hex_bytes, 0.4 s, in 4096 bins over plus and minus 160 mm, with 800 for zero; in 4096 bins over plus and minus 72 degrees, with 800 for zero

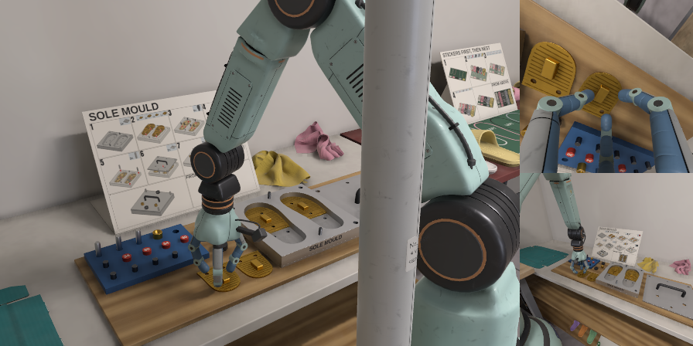R -66 616 805, -1 100 0, -82 0 -57, 41, tips 0 -29 146, 25 14 146, -25 14 146. Base. Camera 657, 1 44 90, 100 -3 0

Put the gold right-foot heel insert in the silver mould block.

7FC803858800800800C818008138017AE7D580184C7DC7FF800800800
